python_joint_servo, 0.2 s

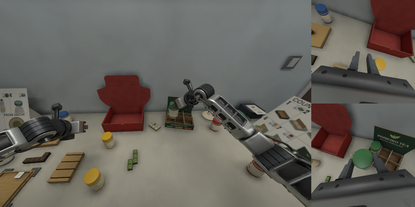R joints 43 34 -32 97 -135 72 9, 596 -185 1013, 64 29 -71, 41 -91 0, 55. L joints 49 66 -61 115 -143 59 56, 523 300 975, 70 1 -71, 1 -100 0, 22. Torso joints 467. Base. Camera 128 -12 1359, 82 -10 -56, -13 -99 0
right.servo_j([0.748, 0.594, -0.554, 1.696, -2.364, 1.250, 0.155])
right.gripper.move(0.055)
left.servo_j([0.863, 1.157, -1.072, 2.003, -2.504, 1.026, 0.977])
left.gripper.move(0.022)
torso.move(0.467)
base.move(0.000, 0.000, 0.000)

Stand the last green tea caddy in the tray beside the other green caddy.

right.servo_j([0.751, 0.592, -0.556, 1.697, -2.367, 1.253, 0.159])
right.gripper.move(0.050)
left.servo_j([0.862, 1.159, -1.072, 2.004, -2.505, 1.023, 0.978])
base.move(0.002, 0.000, -0.021)
